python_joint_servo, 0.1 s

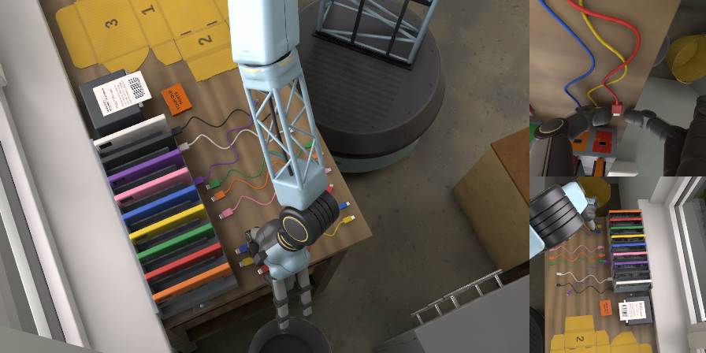R joints 18 69 35 91 92 -41 -164, 841 12 747, 27 -21 -94, 60 80 0, 16, tips 0 -21 158, 30 125 157, 0 19 160, -30 123 158. Torso joints 564. Camera 1074 108 2052, -31 -13 -94, -38 92 0
arm.servo_j([0.320, 1.205, 0.605, 1.588, 1.604, -0.714, -2.858])
arm.gripper.move(0.016)
arm.move_thumb(0.000, -0.021, 0.158)
arm.move_index(0.030, 0.125, 0.157)
arm.move_middle(0.000, 0.019, 0.160)
arm.move_ring(-0.030, 0.123, 0.158)
torso.move(0.564)

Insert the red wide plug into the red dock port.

arm.servo_j([0.318, 1.200, 0.602, 1.593, 1.596, -0.712, -2.847])
arm.move_thumb(0.000, -0.020, 0.158)
arm.move_index(0.030, 0.124, 0.157)
arm.move_ring(-0.030, 0.125, 0.157)
